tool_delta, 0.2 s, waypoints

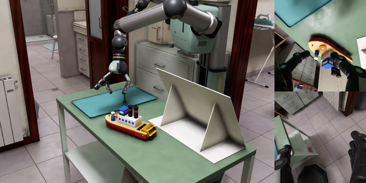R -108 351 2118, -64 73 -24, -14 20 97, 126, tips 0 -75 145, 23 74 147, 0 74 147, -23 74 147. L -94 512 1278, -5 93 -38, 100 6 2, 45, tips 0 32 145, 23 -100 131, 0 -30 146, -23 -102 129. Base. Camera 654, 0 37 93, 100 -1 0

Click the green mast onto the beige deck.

R500500500500500500500 L543508486512499526499t500500500i500498498m500500500r500500500 B500500500
